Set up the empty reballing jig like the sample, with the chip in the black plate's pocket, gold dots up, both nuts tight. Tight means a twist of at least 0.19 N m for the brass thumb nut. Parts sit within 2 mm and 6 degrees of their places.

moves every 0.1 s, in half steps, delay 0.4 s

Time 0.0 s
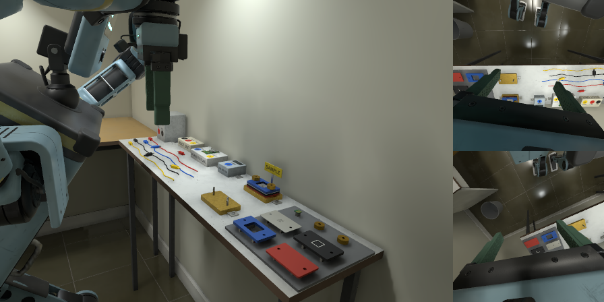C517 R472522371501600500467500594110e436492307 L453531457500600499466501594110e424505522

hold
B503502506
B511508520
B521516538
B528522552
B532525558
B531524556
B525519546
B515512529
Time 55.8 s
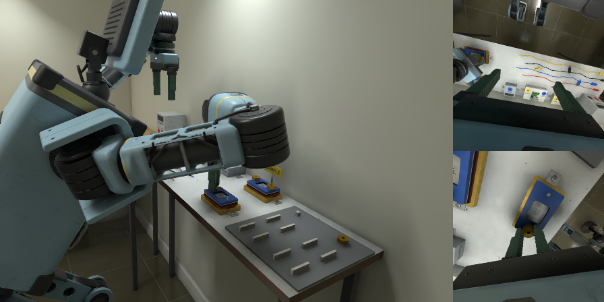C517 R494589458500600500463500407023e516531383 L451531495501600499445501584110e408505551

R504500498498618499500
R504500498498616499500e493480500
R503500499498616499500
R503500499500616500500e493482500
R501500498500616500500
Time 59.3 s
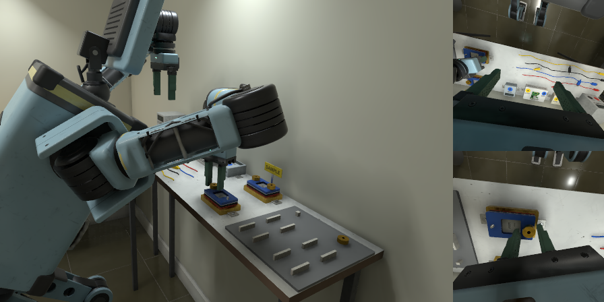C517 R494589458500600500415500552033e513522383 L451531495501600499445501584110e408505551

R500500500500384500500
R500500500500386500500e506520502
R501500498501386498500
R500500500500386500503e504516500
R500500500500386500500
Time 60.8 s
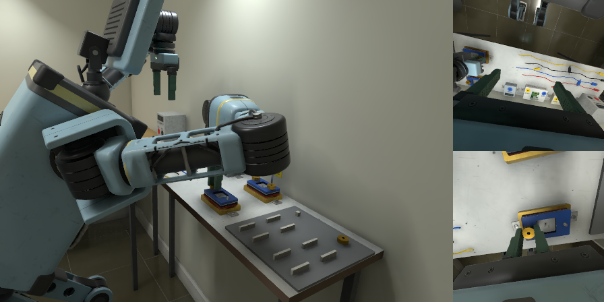C517 R494589458500600500560500420023e517535383 L451531495501600499445501584110e408505551

R502500497498616499500
R501500498498616499500e496484502
R501500498500618500500
R501500498500618500500
R503500499500616500500e494484501
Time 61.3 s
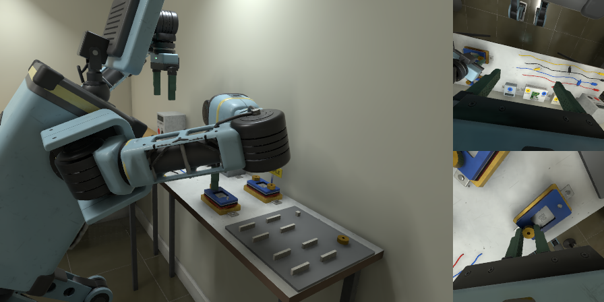C517 R494589458500600500499500400023e516533383 L451531495501600499445501584110e408506551

R503500499498616499500
R502500501500616500500e494484501
R502500501500616500500
R502500501500616500500e494484501
R502500501500616500500
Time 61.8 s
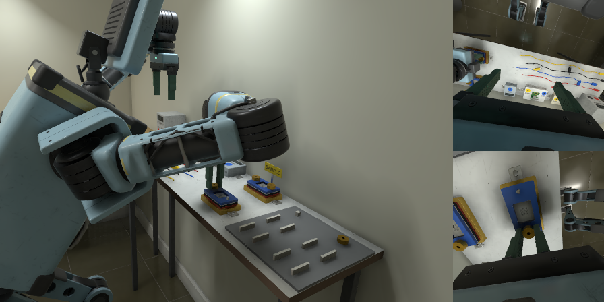C517 R494589458500600500411500454023e515528383 L451531495501600499445501584110e408505551

R503500502500614500500
R503500502500614500500e492480502
R504500500500616500500
R504500500499616497500e492480502
R504500500499616497500
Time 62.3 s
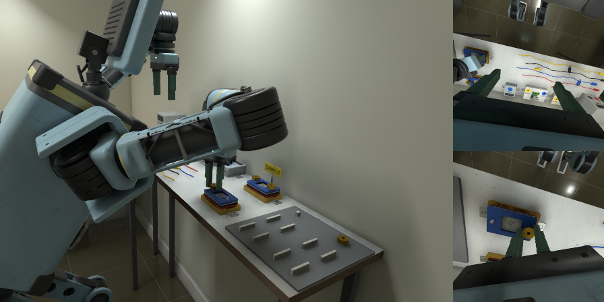C517 R494589458500600499417500556023e513523383 L451531495501600499445501584110e408505551

R504500500500616500500
R503500499500616500500
R503500499498616499500e488476504
R503500499498608499500
R503500499498568499500
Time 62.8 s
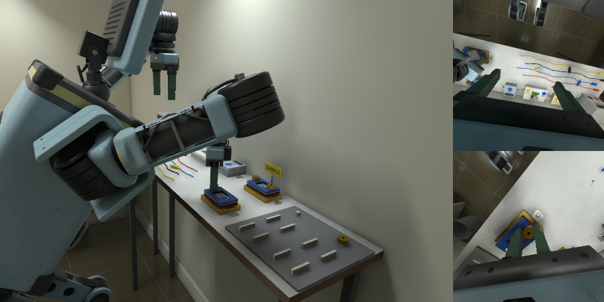C517 R494589458500600500509500600023e511518384 L451531495501600499445501584110e408505551

hold
R501500498500504500500
hold
R501500498500500500510
R501500498500500500508
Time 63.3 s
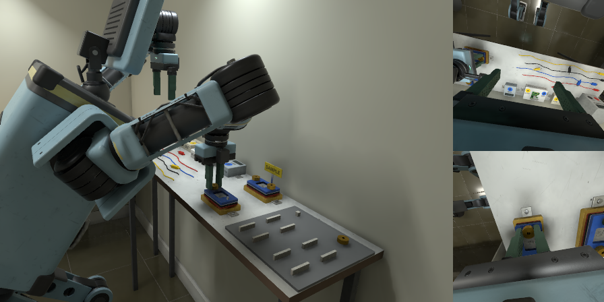C517 R494589458500600500580500560023e508512385 L451531495501600499445501584110e408506551

hold
hold
R500500500500492500500
R500500500500452500500
R502500501500410500500e512522496
R502500501500390500503
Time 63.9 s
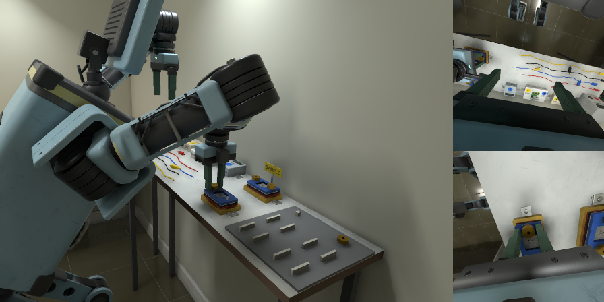C517 R494589458500600500580500560031e508512385 L451531495501600499445501584110e408505551

R501500498500386500500e515528495
R501500498500386500500
R500500500500386500500e511524498
R500500500500386500500
R500500500500386500500e511526498
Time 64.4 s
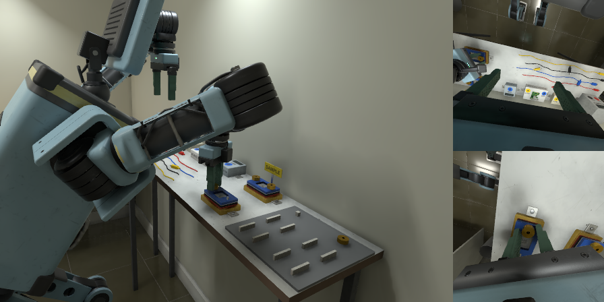C517 R494589458500600499536501593031e509515384 L451531495501600499445501584110e408506551

R500500500500386500500
R500502500500386500503
R502500501500386500500e507516497
R500500500500386500500
R500500500500384500500e508522498
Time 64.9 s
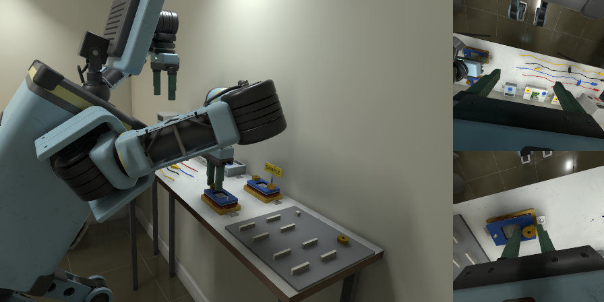C517 R494589458500600499436501577034e512522383 L451531495501600499445501584110e408506551

R500500500500384500504
R501500498500386500500e506518499
R500500500500386500500
R500502500500386500500e506522502
R500500500500386500500
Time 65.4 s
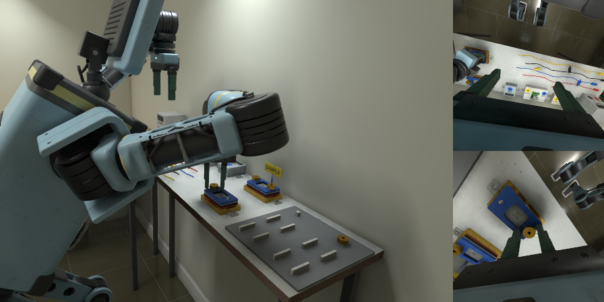C517 R494589458501600500402500480036e514527383 L451531495501600499445501584110e408505551

R501500498500386500500e503516502
R500500500500384500503
R500500500500384500500e503514502
R500500500500394500479
R500500500500434500500
